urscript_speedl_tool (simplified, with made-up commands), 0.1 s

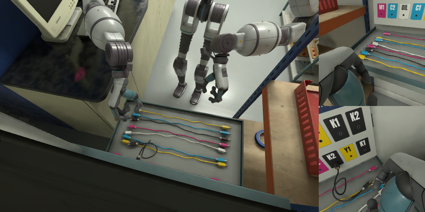R -152 600 277, 50 79 -36, -79 24 -57, 10, tips 24 37 133, 26 80 135, 8 54 93. L 190 696 412, -40 89 -21, -45 1 89, 17, tips 24 -32 133, 25 -84 135, 9 -55 93. Base. Camera 1539, -7 88 46, 100 7 0

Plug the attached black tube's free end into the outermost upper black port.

right: speedl(in_tool([-0.008, 0.052, 0.041, 0.21, -0.22, -0.67]), a=5)
right: rq_move(233)
right: set_thumb([0.000, 0.000, 0.000])
right: set_index([0.000, 0.000, 0.000])
right: set_middle([0.000, 0.000, 0.000])
left: speedl(in_tool([0.000, 0.000, 0.000, 0.00, 0.00, 0.00]), a=5)
left: rq_move(218)
left: set_thumb([0.000, 0.000, 0.000])
left: set_index([0.000, 0.000, 0.000])
left: set_middle([0.000, 0.000, 0.000])
set_base([0.000, 0.000, 0.00])
